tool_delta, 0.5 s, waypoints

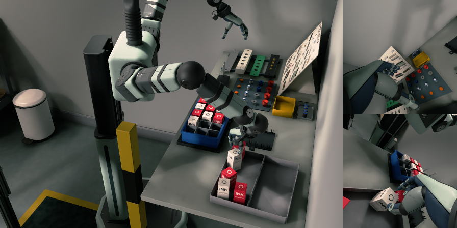R 215 964 1109, -1 100 0, -43 0 90, 27, tips 13 12 105, 12 66 105, 6 37 62, -9 34 55. L 264 731 1609, 0 100 0, -100 0 10, 81, tips 13 10 103, 18 -89 104, 3 -89 105, -11 -90 102. Base. Camera 1076, -2 58 81, 100 3 0

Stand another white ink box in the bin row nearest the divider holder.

R499501528500500500504t500497500i501503500m500500500r500500500 L500500500500500500500 B500500500
